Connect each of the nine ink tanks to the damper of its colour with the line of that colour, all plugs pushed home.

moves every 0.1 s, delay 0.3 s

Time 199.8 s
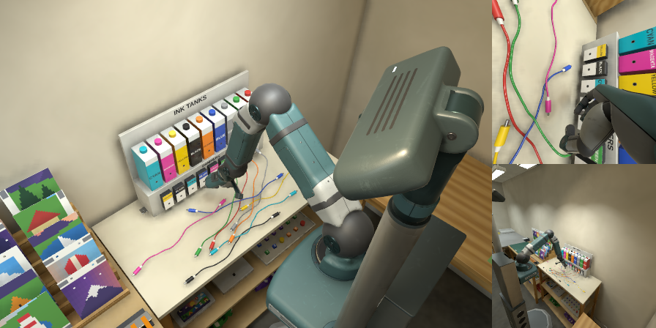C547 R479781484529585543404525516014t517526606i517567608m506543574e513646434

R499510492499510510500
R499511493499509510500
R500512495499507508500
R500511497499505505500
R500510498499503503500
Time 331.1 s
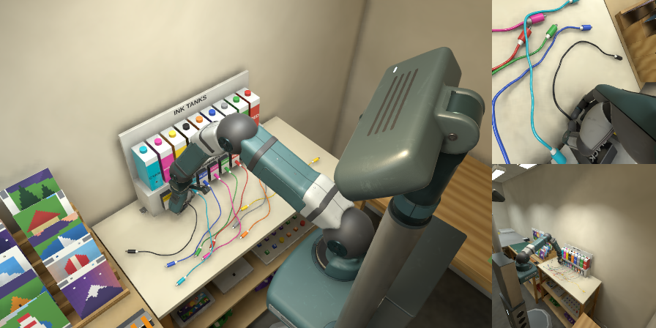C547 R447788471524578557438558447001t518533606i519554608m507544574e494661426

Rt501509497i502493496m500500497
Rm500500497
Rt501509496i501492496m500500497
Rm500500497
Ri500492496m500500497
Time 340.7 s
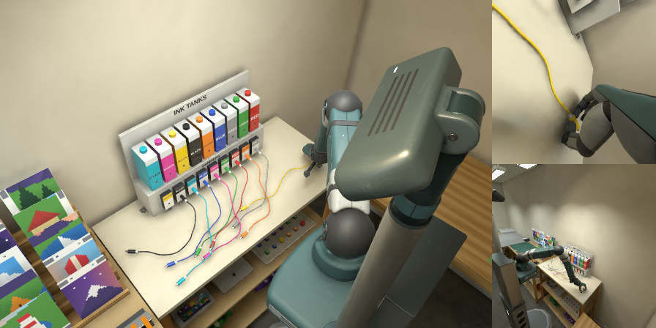C547 R572798532542588521455500589003t518533605i519556606m506544572e563670460

Rm500500497
hold
Rt501510494m500500497
hold
Rm500500497
hold
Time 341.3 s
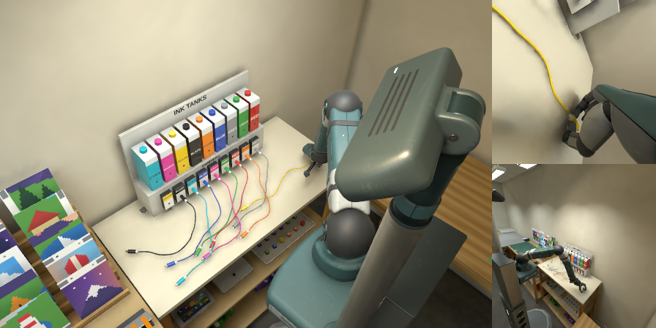C547 R572798531541589521455500589002t518533606i519556608m506544566e563669460

hold
Rm500501499
R501501499
R501499499
R501494500i503487492
R500489500t500506496i502490494
R500486500t499502498i501493496m500500499
R500484500
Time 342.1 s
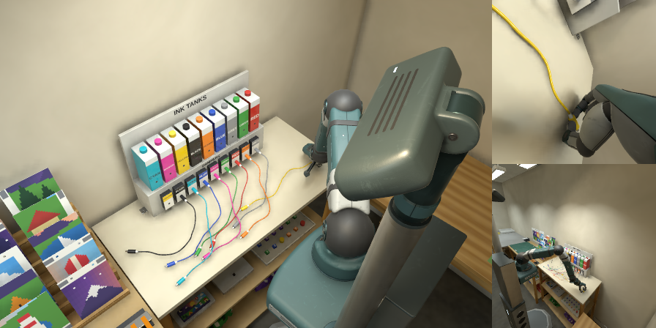C547 R572798531542589521455500589002t518533606i519556608m506545563e563669460

R500486500
R500488500
R501493500
hold
hold
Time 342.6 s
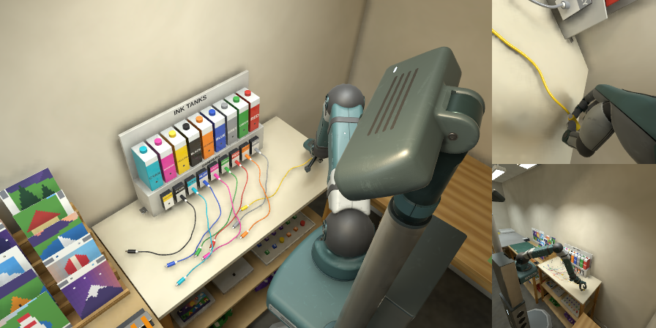C547 R572791531542588521455500589002t518534606i519556608m506545562e563663458

hold
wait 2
R504490504500501500500t499506497i502490494m500500501
R508479508500503501500t500509495i503487492
R510471509500504502500
R511466510500505503500t500511494i503485491
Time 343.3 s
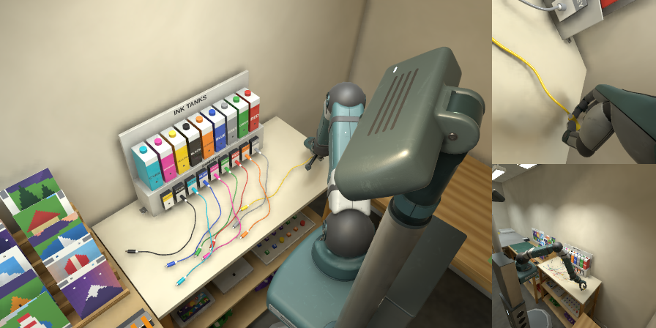C547 R573789531542588521455500589002t518533606i519556608m506545562e563661457

R511459510500505503500
R510454509499505504500
R508452506499506505500
R505452503499506505500
R500453499499506505500
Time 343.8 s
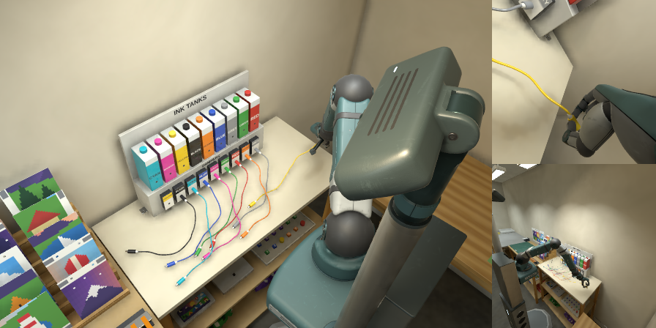C547 R577775536540590518461499592002t518534606i519556608m506545563e565651452

R495455495499506506500
R486460487499504506500
R478466479499503505500t500513493i503484489
R473470474499501505500
R471473473499501505500t500515491i503482487
